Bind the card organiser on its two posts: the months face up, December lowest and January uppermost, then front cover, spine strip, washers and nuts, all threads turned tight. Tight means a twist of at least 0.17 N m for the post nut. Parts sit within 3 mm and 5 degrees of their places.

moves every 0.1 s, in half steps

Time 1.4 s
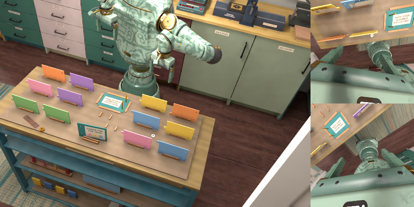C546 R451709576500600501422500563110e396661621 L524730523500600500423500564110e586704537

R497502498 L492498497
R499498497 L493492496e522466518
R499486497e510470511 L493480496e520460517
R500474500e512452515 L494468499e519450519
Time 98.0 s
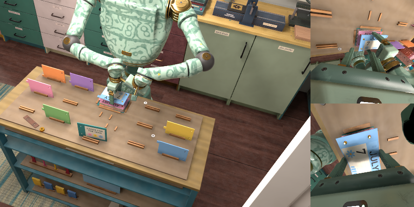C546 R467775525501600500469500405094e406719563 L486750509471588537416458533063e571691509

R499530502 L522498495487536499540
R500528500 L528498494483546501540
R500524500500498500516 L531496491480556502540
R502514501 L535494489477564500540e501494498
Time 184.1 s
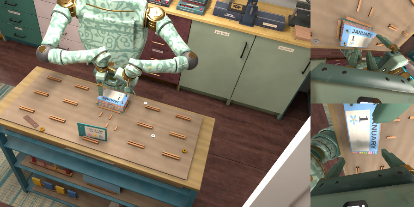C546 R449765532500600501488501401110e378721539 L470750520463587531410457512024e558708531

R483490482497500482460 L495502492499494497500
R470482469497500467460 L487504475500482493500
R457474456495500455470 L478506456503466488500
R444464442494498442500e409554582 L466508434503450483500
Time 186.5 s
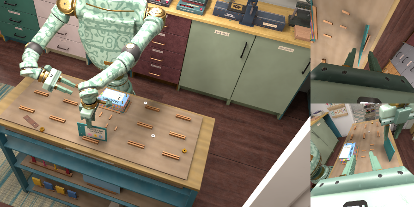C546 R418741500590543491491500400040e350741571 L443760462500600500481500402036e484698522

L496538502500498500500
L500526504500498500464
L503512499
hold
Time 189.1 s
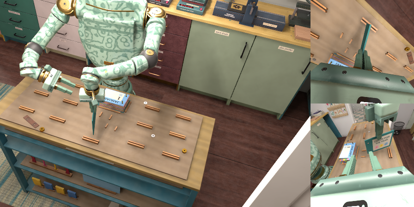C546 R418741500590543491491500400040e350741571 L445752478500600499400500504003e507699516

L505488541502598501500
L504488538501596498500
L504488538500596500500
L504490538500592500500
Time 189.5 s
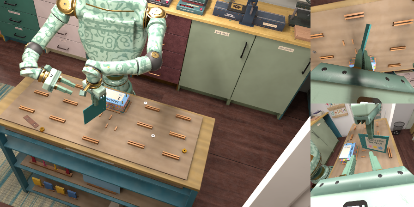C546 R418741500590543491491500400040e350741571 L445750486499600499423500563003e512702516

L504490535500586500500e514496500
Re504504500 L503490533500580500500
L503490530500572500500
L502494527500564500500
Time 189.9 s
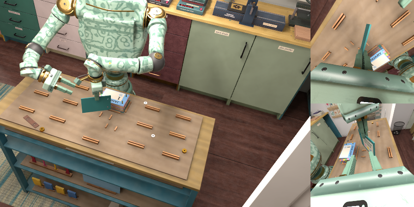C546 R418741500590543491491500400040e350742571 L446747493499600500479500598003e515703516

L502494523500552500500
L503496518500542500500
L501498513500530500500
L502498508501518498500
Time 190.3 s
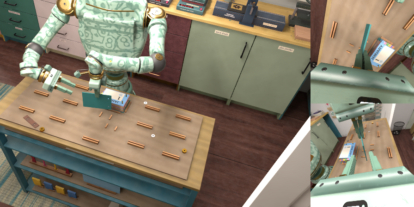C546 R418741500590543491491500400040e350741571 L447746497499600500508500600003e517704516

L501500503500508500500
L499500502500504500500
hold
hold
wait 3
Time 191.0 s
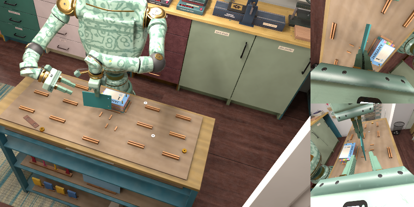C546 R418741500590543491491500400040e350741571 L447746497500600500511500599003e516704516

R507502500
R514504500
R523506498500502500500 L502502501
R530508497
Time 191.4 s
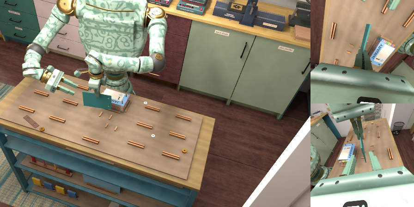C546 R422741499590542491490500401040e352742570 L447746497500600500511500599003e516704516

R537510497
R540512497
R533514497
R527514498
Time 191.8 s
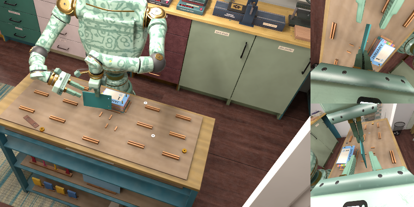C546 R429743499590543491490500401040e356744568 L447746497500600500511500599003e516704516

R522512499
R516508501500500500460
R509504501
hold
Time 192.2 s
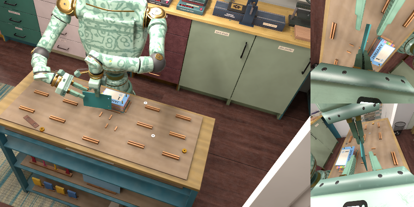C546 R432745498590543491490500401040e359745568 L447746497500600500511500599003e516704516

hold
hold
hold
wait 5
R499502502500500500500
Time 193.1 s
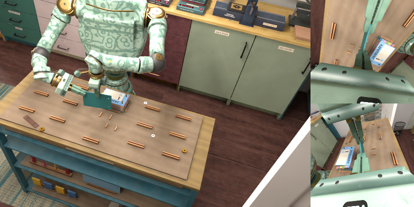C546 R432745498590543491490500401003e359745568 L447746497499600500511500599003e516704516

L500502500500498500527
hold
hold
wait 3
L499500502
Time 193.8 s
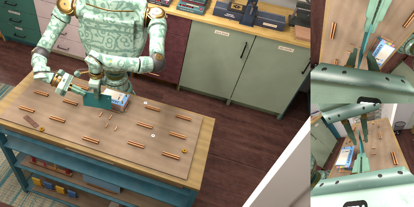C546 R432745498590543491490500401003e359745568 L447746497499600500510500599030e516704516

L499486502
L503470502
L511456505503492499500
R502502501 L524452508507480500500
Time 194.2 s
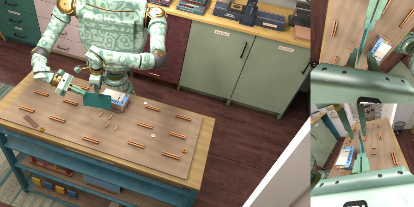C546 R432745498590543491490500401003e359745568 L448738498500600502505498600030e517699516

R503502502504502498500 L541464514515464502500
R503504507508502498500 L558482520522450502500e561476505
R506506513518502497500 L574492525529436502500e578484511
R509510520531504496500 L582496527535424501500e590486518
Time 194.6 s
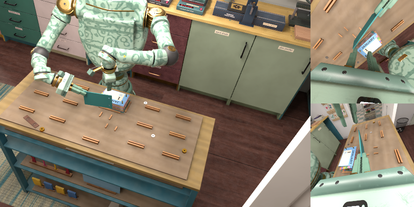C546 R433746500591542494488511401003e358745568 L462734502494598518465481592030e530693517

R514512527545508493500 L585498530537420502500
R516514531553508491500 L585498530537420502500
R519516538561510489500 L578498525535426501500
R520516540568512488500 L567502521529436502500
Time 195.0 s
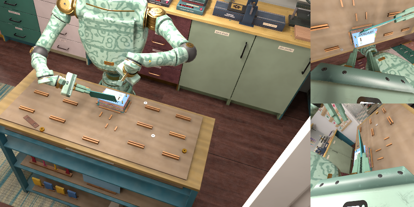C546 R437749507593536504483552416003e356745569 L479733507477591534423461550030e552692525

R518518542571512488500 L552516516522450499500
R520518543574510487500 L536530511514466500500
R520518543573510489500 L517546506509482501500
R518518539568510488500 L506556501
